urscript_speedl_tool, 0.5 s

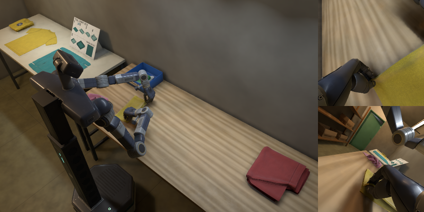R -329 1478 1409, -35 91 22, -77 -41 49, 0, tips 16 40 124, 19 54 126, 5 51 126, -13 52 122, -29 54 110. L -188 1478 1596, -35 91 23, -76 -42 49, 0, tips 14 -39 124, 21 -52 126, 4 -53 125, -13 -52 122, -29 -54 110. Base. Camera 2305, -4 69 72, 100 6 0

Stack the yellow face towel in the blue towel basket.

speedl(in_tool([0.001, 0.002, -0.005, 0.00, 0.00, 0.00]), a=5) # right
rq_move(182) # right
set_thumb([-0.002, -0.035, 0.006]) # right
set_index([0.000, 0.025, 0.002]) # right
set_middle([-0.003, 0.024, 0.001]) # right
set_ring([0.001, 0.016, -0.001]) # right
set_little([0.003, 0.016, -0.003]) # right
speedl(in_tool([0.000, 0.002, -0.006, 0.00, 0.00, 0.00]), a=5) # left
rq_move(182) # left
set_thumb([-0.001, 0.035, 0.007]) # left
set_index([0.001, -0.029, 0.003]) # left
set_middle([-0.001, -0.021, 0.002]) # left
set_ring([0.000, -0.014, -0.002]) # left
set_little([0.004, -0.013, -0.002]) # left
set_base([0.000, 0.000, 0.000])
